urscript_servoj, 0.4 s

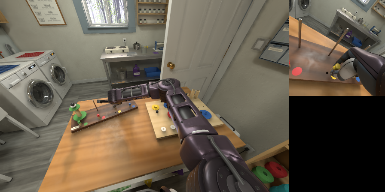R joints 88 33 -103 89 49 -66 100, 616 -123 75, 8 16 -98, 89 -46 0, 3, tips 13 28 104, 13 49 105, 5 38 53, -9 36 47, -18 35 43. Torso joints 639. Base. Head -32 39. Camera 124 -48 550, 65 -41 -64, -53 -85 0
servoj([1.5377, 0.5814, -1.8023, 1.5478, 0.8636, -1.1605, 1.7411])
rq_move(245)
set_thumb([0.013, 0.028, 0.104])
set_index([0.013, 0.049, 0.105])
set_middle([0.005, 0.038, 0.053])
set_ring([-0.009, 0.036, 0.047])
set_little([-0.018, 0.035, 0.043])
set_torso([0.639])
set_base([0.000, 0.000, 0.0000])
set_head([-0.5619, 0.6866])

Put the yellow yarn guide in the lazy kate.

servoj([1.5236, 0.5587, -1.8022, 1.5227, 0.8523, -1.1523, 1.7398])
rq_move(255)
set_thumb([0.014, 0.040, 0.100])
set_index([0.015, 0.037, 0.101])
set_base([0.000, 0.000, -0.0001])
set_head([-0.5605, 0.6866])
